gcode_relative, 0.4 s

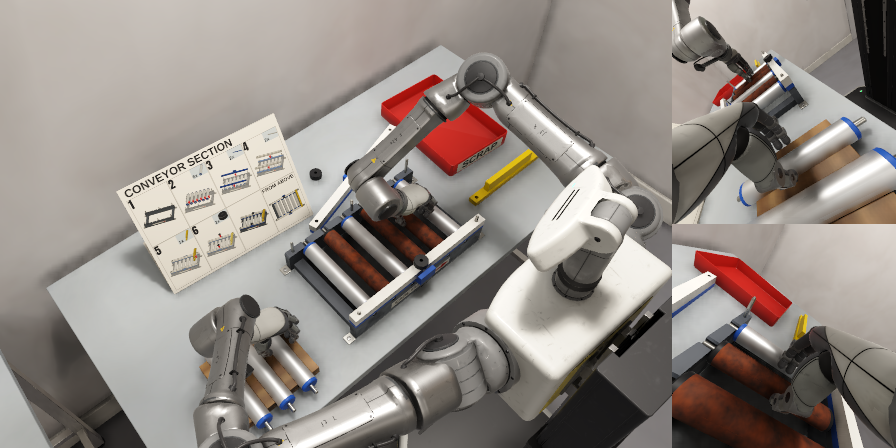R 505 -79 78, 0 -12 -99, 3 -99 12, 41, tips 14 22 134, 25 79 135, 6 79 135, -11 80 131. L 432 384 61, 0 -5 -100, -3 100 -5, 41, tips 14 -22 134, 25 -79 136, 7 -79 136, -11 -81 131. Base. Camera -102 595 1303, 47 -34 -82, -62 -79 -3

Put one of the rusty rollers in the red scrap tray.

T1 G91 G1 X-0.5 Y-0.2 Z-20.2 A0.0 B0.0 C0.0 S40.7
T2 G91 G1 X-0.3 Y-0.1 Z-13.7 A0.0 B0.0 C0.0 S41.0
